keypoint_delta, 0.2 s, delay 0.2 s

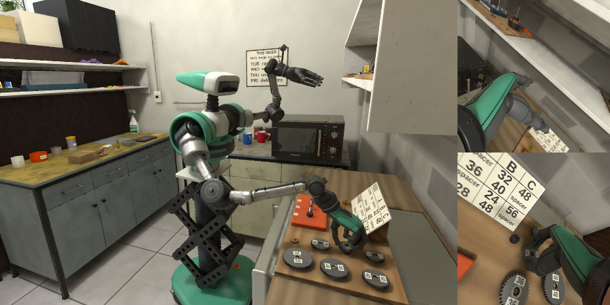R 359 514 680, 0 100 0, 93 0 -37, 35, tips 16 22 124, 24 71 125, 6 73 125, -10 41 57, -22 41 52. L 399 11 1233, 45 41 -79, -86 -4 -51, 96, tips 15 12 123, 21 -106 124, 4 -106 125, -13 -107 122, -28 -104 102. Base. Camera 1409, -1 28 96, 100 3 0

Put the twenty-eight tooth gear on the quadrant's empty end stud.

R498461547514500494486500506t501522494i499490497m500487496r499500500l500501499 L499500500
